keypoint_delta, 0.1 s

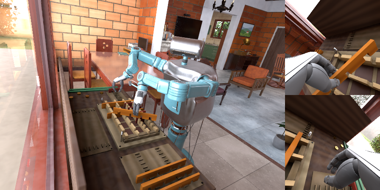R -139 504 1185, 0 100 -2, -100 0 3, 16, tips 15 31 125, 24 62 125, 7 62 125. L 24 485 830, 0 100 0, 9 0 100, 5, tips 15 -37 124, 23 -57 125, 7 -57 125. Base. Camera 586, 5 40 92, 99 -13 0

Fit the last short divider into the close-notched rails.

R484502549498500492501500512t499499500i500499500m500500500 L487504529493500494505500505t501488496i499507497m499506497 B500500500
